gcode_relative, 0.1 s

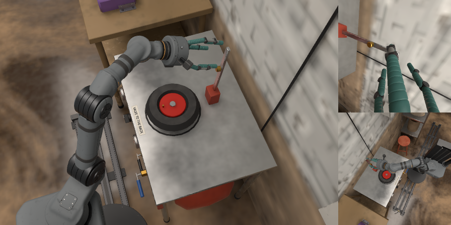R 419 -660 1185, 1 -90 -44, 87 -21 44, 86. Base. Camera -219 -319 2130, 43 -11 -90, -30 -95 -3

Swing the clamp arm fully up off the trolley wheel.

G91 G1 X-4.6 Y20.3 Z2.2 A1.4 B0.1 C0.7 S109.8
